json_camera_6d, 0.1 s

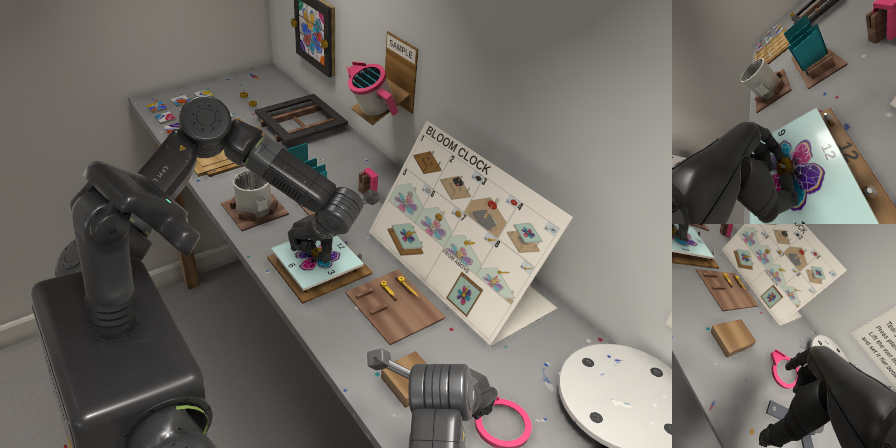R 177 299 977, 0 78 63, 56 -52 64, 61, tips 15 -5 125, 15 99 125, 6 43 74, -10 41 65, -21 39 59. L -46 71 1413, 0 78 62, 65 47 -59, 9, tips 18 -29 107, 18 -63 108, 7 -44 69, -10 -40 61, -21 -40 55. Base. Camera 979, 0 -78 -63
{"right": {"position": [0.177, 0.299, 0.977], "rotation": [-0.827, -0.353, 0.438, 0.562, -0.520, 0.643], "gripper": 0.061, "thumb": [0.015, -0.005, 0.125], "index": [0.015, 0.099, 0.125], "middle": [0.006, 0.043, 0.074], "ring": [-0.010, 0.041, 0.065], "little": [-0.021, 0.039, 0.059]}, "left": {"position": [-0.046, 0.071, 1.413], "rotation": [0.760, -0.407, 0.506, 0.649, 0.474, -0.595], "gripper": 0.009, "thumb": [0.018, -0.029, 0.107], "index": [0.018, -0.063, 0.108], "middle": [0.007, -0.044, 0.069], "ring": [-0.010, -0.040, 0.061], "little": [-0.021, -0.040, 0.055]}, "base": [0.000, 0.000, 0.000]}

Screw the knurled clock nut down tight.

{"right": {"position": [0.176, 0.299, 0.977], "rotation": [-0.827, -0.352, 0.438, 0.562, -0.520, 0.643], "gripper": 0.061, "thumb": [0.015, -0.006, 0.124], "index": [0.015, 0.098, 0.125], "middle": [0.006, 0.043, 0.074], "ring": [-0.010, 0.041, 0.065], "little": [-0.021, 0.039, 0.059]}, "left": {"position": [-0.047, 0.069, 1.415], "rotation": [0.979, -0.131, 0.158, 0.205, 0.611, -0.764], "gripper": 0.000, "thumb": [0.018, -0.038, 0.102], "index": [0.020, -0.053, 0.102], "middle": [0.007, -0.044, 0.066], "ring": [-0.010, -0.040, 0.060], "little": [-0.021, -0.040, 0.053]}, "base": [0.000, 0.000, 0.000]}
